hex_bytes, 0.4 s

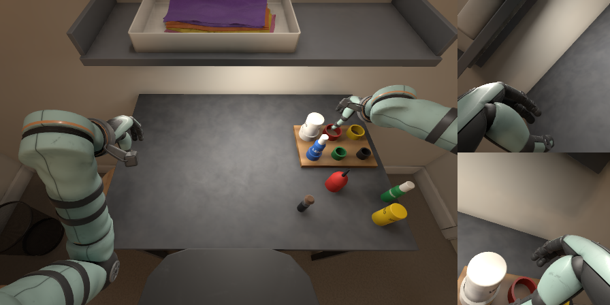R 333 494 430, -26 96 13, 44 0 90, 65, tips 13 1 105, 18 78 105, 3 78 105. L -215 404 270, 0 100 7, -1 7 -100, 29, tips 13 -19 104, 18 -60 105, 3 -60 105. Base. Head 0 52. Camera 624, 0 85 52, 100 0 0

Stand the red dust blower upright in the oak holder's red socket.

5F26AE7167FF80E802327800800800800800800800800800800800800800800800A49800800800800800800800800800800800800800800
